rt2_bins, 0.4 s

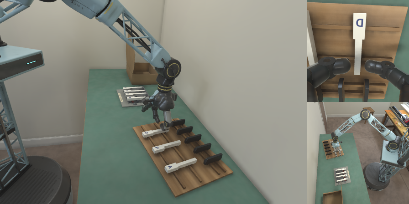R 826 107 67, 0 0 -100, -59 81 0, 22, tips 0 -24 158, 30 125 157, 0 21 160, -30 125 157. Base. Camera 879 -593 555, -12 87 -47, 98 18 10

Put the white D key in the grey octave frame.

0 129 130 108 128 128 128 218 128 128 128 128 128 128 128 128 128 128 128 128 128 128 128
